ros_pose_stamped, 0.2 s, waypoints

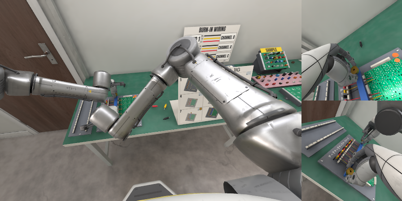R 487 145 45, 0 0 -100, 100 9 0, 22, tips 15 30 135, 28 65 134, 7 71 135, -11 47 60. L 706 149 43, 0 0 -100, -99 -10 0, 18, tips 15 -31 133, 26 -70 135, 5 -59 132, -11 -47 60. Base. Camera 134 -7 596, 65 -10 -75, -15 -99 0
right_pose: {position: {x: 0.4865, y: 0.1450, z: 0.0452}, orientation: {x: 0.674, y: 0.738, z: 0.000, w: 0.000}}
right_gripper: {position: 0.0218}
right_thumb: {thumb_x: 0.0151, thumb_y: 0.0300, thumb_z: 0.1347}
right_index: {index_x: 0.0277, index_y: 0.0654, index_z: 0.1345}
right_middle: {middle_x: 0.0073, middle_y: 0.0705, middle_z: 0.1350}
right_ring: {ring_x: -0.0107, ring_y: 0.0470, ring_z: 0.0600}
left_pose: {position: {x: 0.7064, y: 0.1493, z: 0.0432}, orientation: {x: 0.742, y: -0.671, z: 0.000, w: 0.000}}
left_gripper: {position: 0.0175}
left_thumb: {thumb_x: 0.0154, thumb_y: -0.0307, thumb_z: 0.1335}
left_index: {index_x: 0.0264, index_y: -0.0701, index_z: 0.1347}
left_middle: {middle_x: 0.0054, middle_y: -0.0588, middle_z: 0.1324}
left_ring: {ring_x: -0.0106, ring_y: -0.0467, ring_z: 0.0605}
base: {forward: 0.0000, left: 0.0000, turn_left: 0.000}

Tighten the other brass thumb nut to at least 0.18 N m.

right_pose: {position: {x: 0.4870, y: 0.1434, z: 0.0451}, orientation: {x: 0.675, y: 0.738, z: 0.000, w: 0.001}}
right_gripper: {position: 0.0355}
right_thumb: {thumb_x: 0.0142, thumb_y: 0.0245, thumb_z: 0.1337}
right_index: {index_x: 0.0277, index_y: 0.0764, index_z: 0.1345}
right_middle: {middle_x: 0.0073, middle_y: 0.0775, middle_z: 0.1349}
right_ring: {ring_x: -0.0107, ring_y: 0.0460, ring_z: 0.0650}
left_pose: {position: {x: 0.7064, y: 0.1432, z: 0.0447}, orientation: {x: 0.739, y: -0.673, z: 0.003, w: 0.001}}
left_gripper: {position: 0.0365}
left_thumb: {thumb_x: 0.0143, thumb_y: -0.0227, thumb_z: 0.1335}
left_index: {index_x: 0.0264, index_y: -0.0781, index_z: 0.1347}
left_middle: {middle_x: 0.0074, middle_y: -0.0778, middle_z: 0.1344}
left_ring: {ring_x: -0.0106, ring_y: -0.0457, ring_z: 0.0665}
base: {forward: -0.0001, left: -0.0002, turn_left: -0.001}
